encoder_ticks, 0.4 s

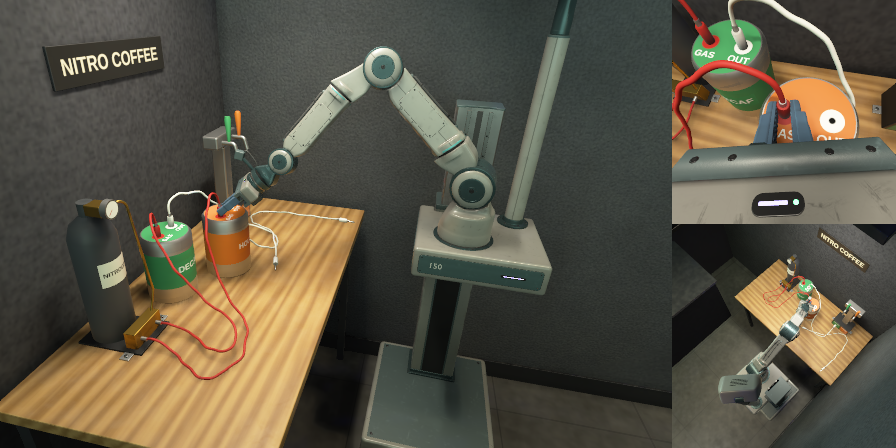R joints 97 40 20 103 6 -11 -22, 186 -672 213, 24 -73 -64, -95 -31 0, 14. Torso joints 559. Base. Camera 1192 -129 738, -87 -19 -45, -23 97 4
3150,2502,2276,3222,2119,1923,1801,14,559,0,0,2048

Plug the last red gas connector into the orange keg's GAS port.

3148,2500,2274,3220,2121,1928,1801,30,560,0,0,2048
